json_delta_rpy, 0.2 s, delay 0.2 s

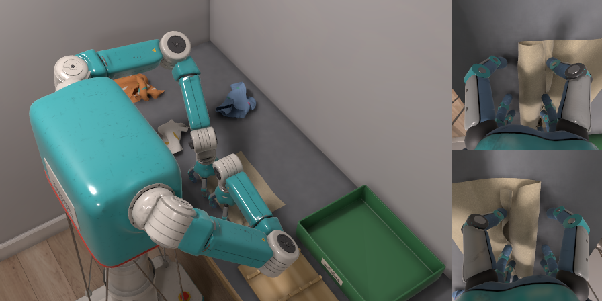R 327 -110 21, 7 2 -100, -68 74 -3, 83, tips 0 -49 123, 49 0 123, 0 48 123, -49 0 123. L 328 11 21, 8 -1 -100, 72 69 5, 83, tips 0 49 123, 49 0 123, 0 -48 123, -49 0 123. Base. Camera -270 -937 1484, 37 53 -76, 83 -55 2

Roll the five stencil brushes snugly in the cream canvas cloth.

{"right": {"position": {"x": 0.0, "y": 0.4, "z": -0.2}, "grip": 0.67}, "left": {"grip": 0.67}}
